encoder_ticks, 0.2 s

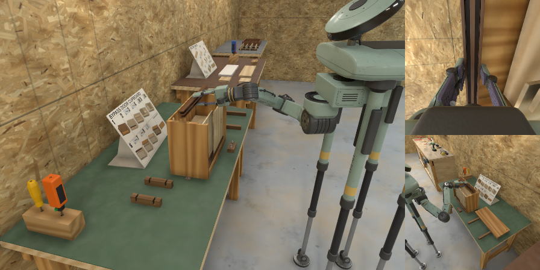R joints 87 78 -66 141 31 -77 151, 727 -172 301, 94 -26 -21, -20 6 -98, 31. Torso joints 602. Base. Camera 676 1065 731, 3 -89 -45, -100 -2 -2
3038,2934,1295,3656,2404,1174,3770,31,602,0,0,2048

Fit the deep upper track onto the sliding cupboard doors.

3041,2919,1279,3662,2383,1177,3769,22,602,0,0,2048
